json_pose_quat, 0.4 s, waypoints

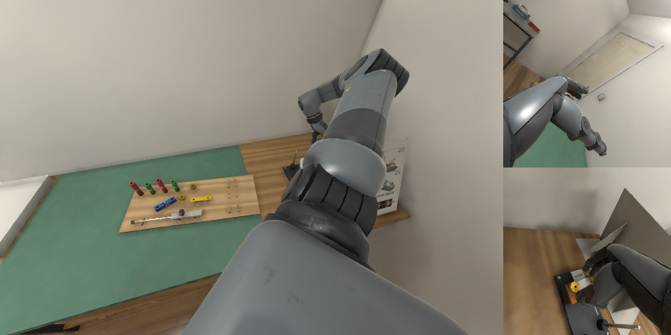R 156 -745 964, 0 0 -100, -100 6 0, 41, tips 17 18 123, 26 75 124, 6 75 125, -13 40 66. L 486 277 1347, 75 -67 -2, -66 -74 11, 96, tips 17 13 122, 29 -106 123, 6 -107 125, -18 -107 121. Base. Head -57 48. Camera 94 -66 1477, 37 -56 -74, -83 -55 0
{"right": {"position": [0.156, -0.745, 0.964], "rotation": [0.002, -0.686, 0.728, 0.002], "gripper": 0.041, "thumb": [0.017, 0.018, 0.123], "index": [0.026, 0.075, 0.124], "middle": [0.006, 0.075, 0.125], "ring": [-0.013, 0.040, 0.066]}, "left": {"position": [0.486, 0.277, 1.347], "rotation": [0.285, 0.679, -0.218, 0.640], "gripper": 0.096, "thumb": [0.017, 0.013, 0.122], "index": [0.029, -0.106, 0.123], "middle": [0.006, -0.107, 0.125], "ring": [-0.018, -0.107, 0.121]}, "base": [0.000, 0.000, 0.000], "head": [-0.988, 0.832]}

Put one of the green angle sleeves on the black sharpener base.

{"right": {"position": [0.156, -0.745, 0.963], "gripper": 0.052, "thumb": [0.017, 0.000, 0.125], "index": [0.028, 0.095, 0.126], "middle": [0.006, 0.051, 0.105]}, "head": [-0.986, 0.831]}
